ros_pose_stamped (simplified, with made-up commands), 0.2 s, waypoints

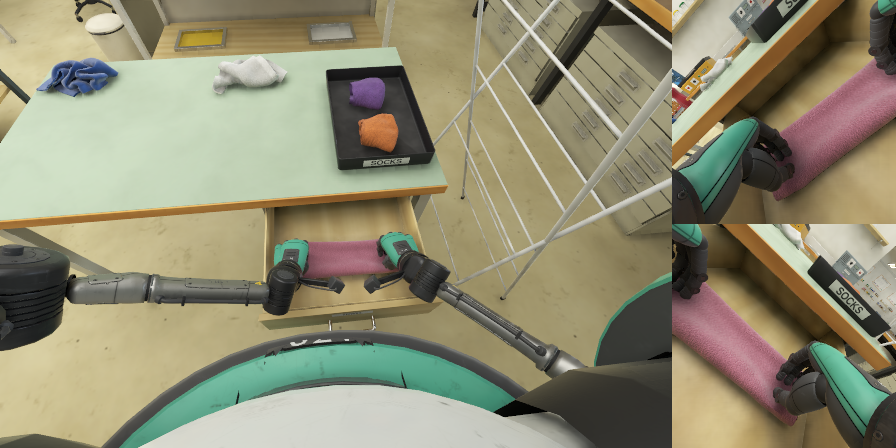R 361 -165 690, 12 2 -99, 99 12 12, 10, tips 15 35 124, 21 60 125, 4 61 125, -13 62 122, -27 64 109. L 367 48 689, 12 -1 -99, -99 11 -12, 10, tips 15 -36 124, 21 -60 125, 4 -61 125, -13 -62 122, -28 -63 109. Base. Head -6 57. Camera 89 -7 1367, 49 -5 -87, -10 -99 0
right_pose: {position: {x: 0.3615, y: -0.1653, z: 0.6904}, orientation: {x: 0.661, y: 0.748, z: 0.047, w: 0.038}}
right_gripper: {position: 0.0102}
right_thumb: {thumb_x: 0.0155, thumb_y: 0.0354, thumb_z: 0.1238}
right_index: {index_x: 0.0209, index_y: 0.0604, index_z: 0.1253}
right_middle: {middle_x: 0.0040, middle_y: 0.0608, middle_z: 0.1250}
right_ring: {ring_x: -0.0130, ring_y: 0.0619, ring_z: 0.1218}
right_little: {little_x: -0.0273, little_y: 0.0636, little_z: 0.1090}
left_pose: {position: {x: 0.3671, y: 0.0478, z: 0.6890}, orientation: {x: -0.665, y: 0.744, z: -0.042, w: 0.042}}
left_gripper: {position: 0.0097}
left_thumb: {thumb_x: 0.0153, thumb_y: -0.0359, thumb_z: 0.1235}
left_index: {index_x: 0.0210, index_y: -0.0604, index_z: 0.1249}
left_middle: {middle_x: 0.0043, middle_y: -0.0609, middle_z: 0.1251}
left_ring: {ring_x: -0.0128, ring_y: -0.0621, ring_z: 0.1215}
left_little: {little_x: -0.0275, little_y: -0.0634, little_z: 0.1089}
base: {forward: 0.0000, left: 0.0000, turn_left: 0.000}
head: {pan: -0.101, tilt: 1.001}

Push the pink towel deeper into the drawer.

right_pose: {position: {x: 0.3616, y: -0.1653, z: 0.6851}, orientation: {x: 0.661, y: 0.748, z: 0.047, w: 0.039}}
right_gripper: {position: 0.0138}
right_thumb: {thumb_x: 0.0149, thumb_y: 0.0325, thumb_z: 0.1240}
right_index: {index_x: 0.0209, index_y: 0.0617, index_z: 0.1257}
right_middle: {middle_x: 0.0040, middle_y: 0.0613, middle_z: 0.1253}
left_pose: {position: {x: 0.3670, y: 0.0482, z: 0.6843}, orientation: {x: -0.665, y: 0.744, z: -0.042, w: 0.043}}
left_gripper: {position: 0.0139}
left_thumb: {thumb_x: 0.0151, thumb_y: -0.0326, thumb_z: 0.1244}
left_index: {index_x: 0.0210, index_y: -0.0612, index_z: 0.1250}
left_middle: {middle_x: 0.0044, middle_y: -0.0610, middle_z: 0.1253}
base: {forward: 0.0000, left: -0.0002, turn_left: 0.000}
